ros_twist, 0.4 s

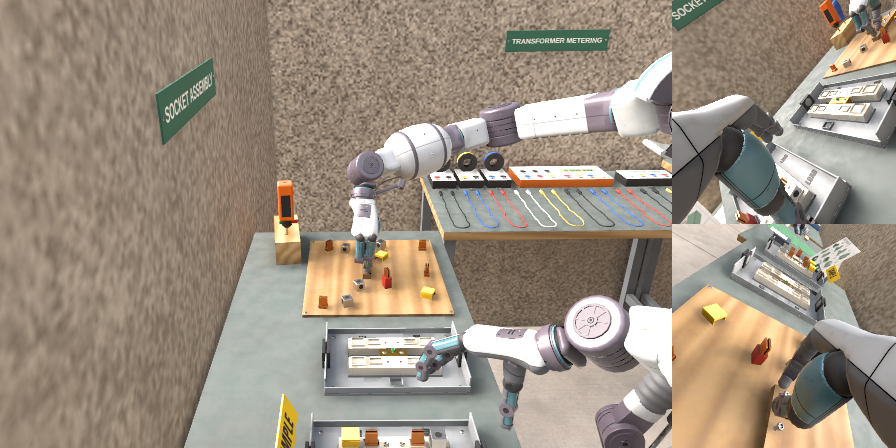R 737 -224 895, 0 0 -100, 8 100 0, 4, tips 21 41 153, 24 75 155, 9 55 93. L 557 345 971, 31 -4 -95, -84 45 -30, 119, tips 21 14 152, 30 -130 154, 6 -130 154. Base. Camera 698 1068 1592, 9 -91 -41, -100 -9 -1

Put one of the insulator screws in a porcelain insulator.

right_twist: {linear: {x: 0.010, y: 0.002, z: 0.002}, angular: {x: 0.00, y: 0.00, z: 0.00}}
right_gripper: {position: 0.006}
right_thumb: {thumb_x: 0.000, thumb_y: 0.000, thumb_z: 0.000}
right_index: {index_x: 0.000, index_y: 0.000, index_z: 0.000}
right_middle: {middle_x: 0.000, middle_y: 0.000, middle_z: 0.000}
left_twist: {linear: {x: 0.000, y: 0.000, z: 0.000}, angular: {x: 0.00, y: 0.00, z: 0.00}}
left_gripper: {position: 0.119}
left_thumb: {thumb_x: 0.000, thumb_y: 0.000, thumb_z: 0.000}
left_index: {index_x: 0.000, index_y: 0.000, index_z: 0.000}
left_middle: {middle_x: 0.000, middle_y: 0.000, middle_z: 0.000}
cmd_vel: {linear: {x: 0.000, y: 0.000}, angular: {z: 0.000}}
